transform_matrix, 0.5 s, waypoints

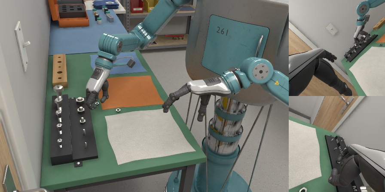R 456 -305 879, 0 0 -100, 98 17 0, 16, tips 17 25 106, 17 68 108, 6 43 74. L 407 10 982, 32 -27 -91, -69 59 -42, 96, tips 15 12 123, 21 -106 124, 4 -106 125. Base. Camera 971 323 1430, -66 -54 -53, -65 76 4
right matrix: -0.174 0.985 0.001 0.456 0.985 0.174 -0.001 -0.305 -0.001 0.001 -1.000 0.879; gripper: 0.016; thumb: 0.017 0.025 0.106; index: 0.017 0.068 0.108; middle: 0.006 0.043 0.074
left matrix: -0.646 -0.695 0.317 0.407 -0.763 0.585 -0.274 0.010 0.005 -0.418 -0.908 0.982; gripper: 0.096; thumb: 0.015 0.012 0.123; index: 0.021 -0.106 0.124; middle: 0.004 -0.106 0.125
base: 0.000 0.000 0.000

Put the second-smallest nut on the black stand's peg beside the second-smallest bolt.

right matrix: 0.381 0.925 0.002 0.440 0.925 -0.381 -0.001 -0.304 0.000 0.002 -1.000 0.878; gripper: 0.015; thumb: 0.017 0.026 0.106; index: 0.017 0.067 0.108; middle: 0.007 0.043 0.074
